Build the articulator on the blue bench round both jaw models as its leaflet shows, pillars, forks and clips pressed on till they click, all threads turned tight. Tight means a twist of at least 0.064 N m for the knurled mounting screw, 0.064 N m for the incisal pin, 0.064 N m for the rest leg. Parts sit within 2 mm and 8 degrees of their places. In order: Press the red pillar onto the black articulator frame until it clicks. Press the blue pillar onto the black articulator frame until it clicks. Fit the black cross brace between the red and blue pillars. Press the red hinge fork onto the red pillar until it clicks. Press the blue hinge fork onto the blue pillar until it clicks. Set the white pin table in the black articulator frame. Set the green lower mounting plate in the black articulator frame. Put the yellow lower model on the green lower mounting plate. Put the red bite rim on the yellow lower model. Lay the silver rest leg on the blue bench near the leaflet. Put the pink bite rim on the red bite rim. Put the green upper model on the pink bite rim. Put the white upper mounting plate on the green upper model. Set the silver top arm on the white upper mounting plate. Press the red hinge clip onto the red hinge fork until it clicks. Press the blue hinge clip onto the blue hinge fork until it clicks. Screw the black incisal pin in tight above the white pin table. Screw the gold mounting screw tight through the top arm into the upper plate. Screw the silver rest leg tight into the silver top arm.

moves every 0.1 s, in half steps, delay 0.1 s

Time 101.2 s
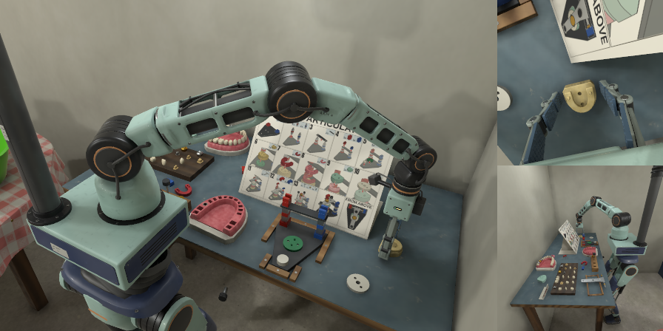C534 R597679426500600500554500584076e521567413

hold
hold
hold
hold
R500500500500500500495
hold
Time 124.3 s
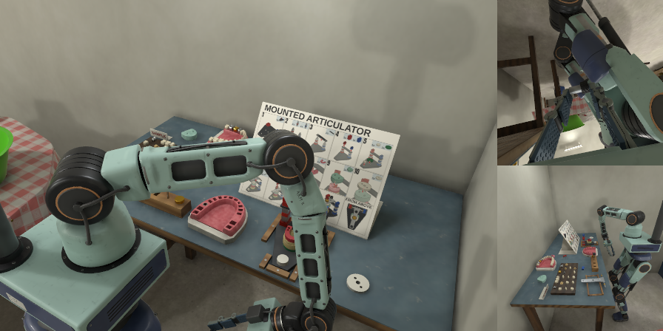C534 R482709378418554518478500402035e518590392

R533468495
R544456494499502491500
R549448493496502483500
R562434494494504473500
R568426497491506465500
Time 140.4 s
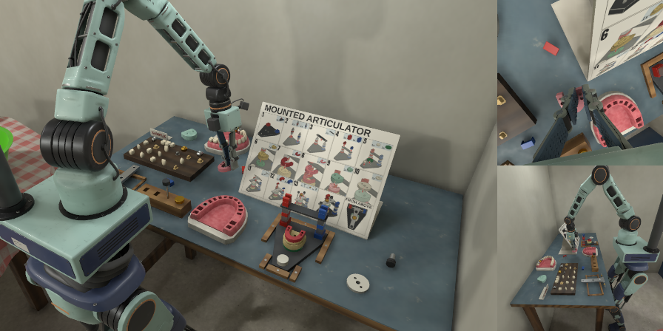C534 R488660490514598488575482437012e428527468

R531492396503494505500
R540496400503494505500
R547496402502496503500
R553498408501496504500
R558500412502494506500
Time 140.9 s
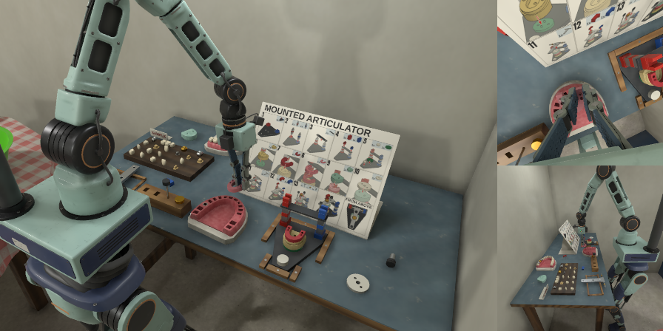C534 R498658462510599493579487440012e439520452

R565502414503492505500
R571504415503492505500
R573506423503492505500e562520470
R579506427503492505500
R582508432503492505500
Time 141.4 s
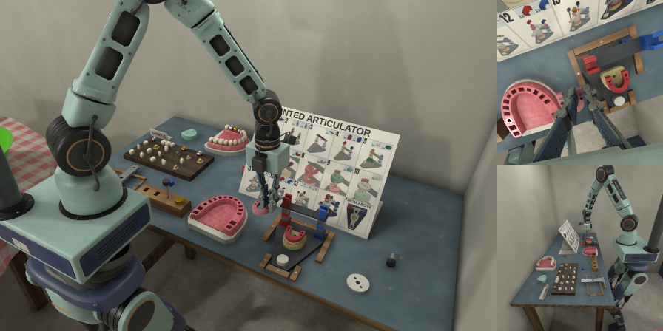C534 R516659441505600497583494445012e455522441

R584510438503492505500
R573512450502492503500
R556510464501494502500
R531504481
R511502495502500499500
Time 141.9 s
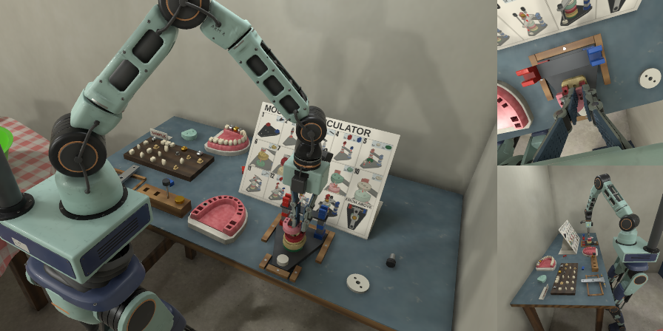C534 R536662427500600500587500451012e472532433

R500500500
hold
hold
hold
R501506502
R504512502498500501500
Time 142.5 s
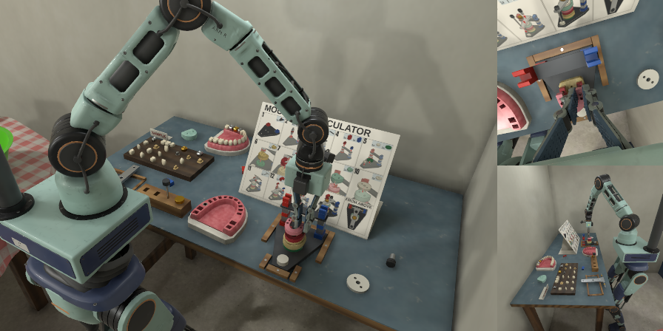C534 R537662426501600500587499451012e472532432

R504512502
R501508502
R500506500
R500508500
R500508500
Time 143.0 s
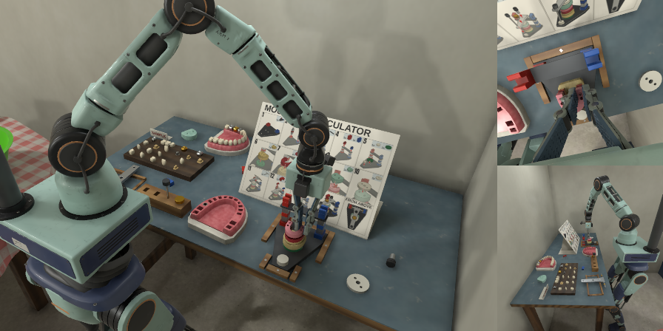C534 R538665426500600500587500451012e474534433

R500508500
hold
hold
hold
R500502500500500500510
R500500500500500500509
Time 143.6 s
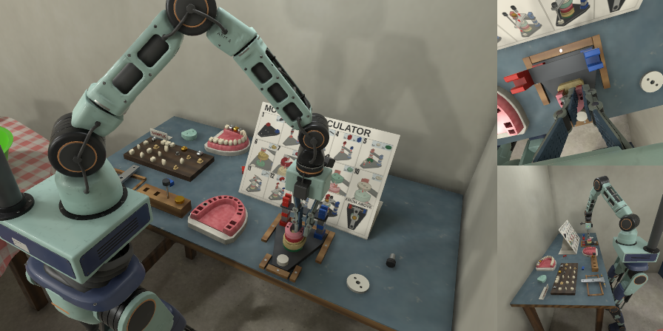C534 R538666426500600500587500451012e475534433

hold
hold
hold
hold
R500474500
R499448503
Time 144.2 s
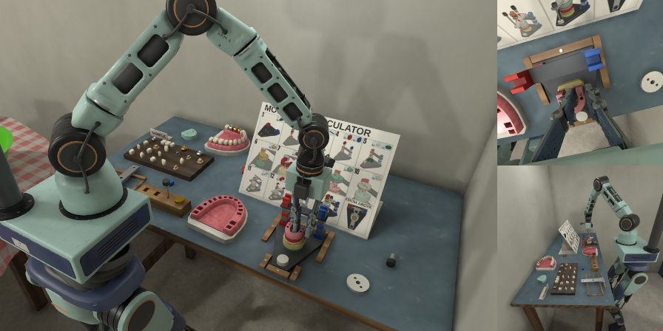C534 R538666426500600500587500451021e475534433

R489438512500496500500
R476442526500492500500
R459446547500488500500
R445452564500484500500
R437462574499480498500
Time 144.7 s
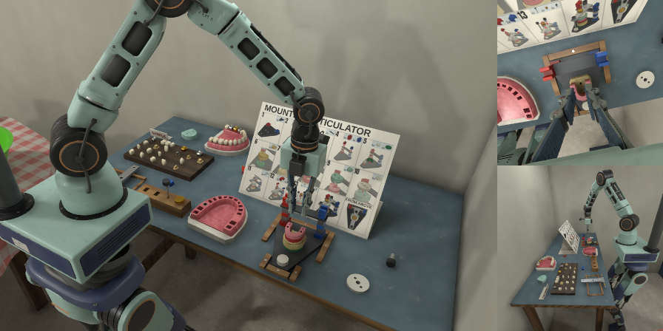C534 R533651432501600500590499456021e464525433

R437472577499480498500
R436480580500480500500
R436486580500480500540
R437490582500480500540
R438494583500480500540
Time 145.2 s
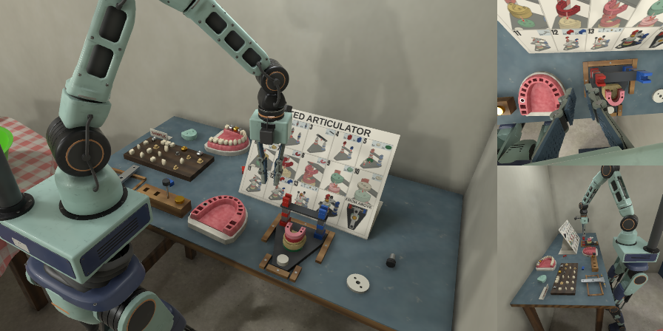C534 R515643453503600500596497474022e447517436

R438500586500480500540
R439502585500480500534
R441506584501480502500
R443508587501480502500
R443508587502480499500
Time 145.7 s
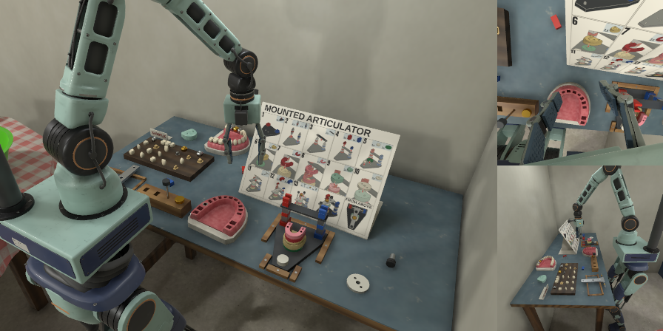C534 R497643476504600500600496493076e439515440

R442508588502480499500
R443510587500480500500e483510538
R446512588500480500500
R446512590502480499500
R447510589503480501500
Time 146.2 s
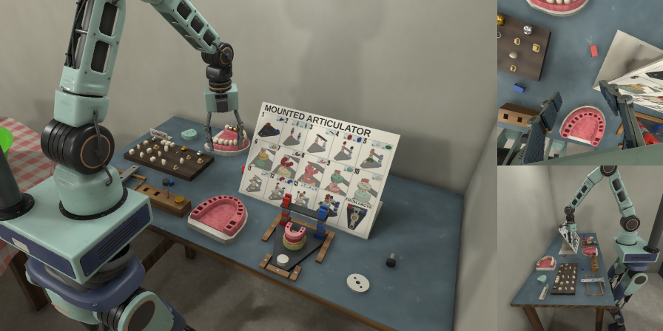C534 R482646501504600500599496512076e435518450

R449512588503480501500
R450516590502480499500
R450518590500480500500
R450518590501478502500
R452520589503480501500
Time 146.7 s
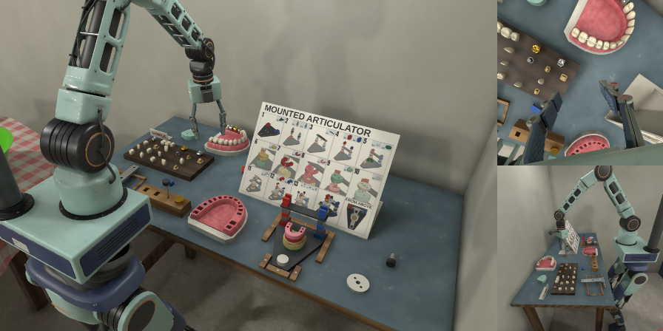C534 R467650526505600501595495531076e433525463

R452522589503480501500
R453526590500480500500
R456530591500480500500
R454534589501480502500
R458536587499480503500
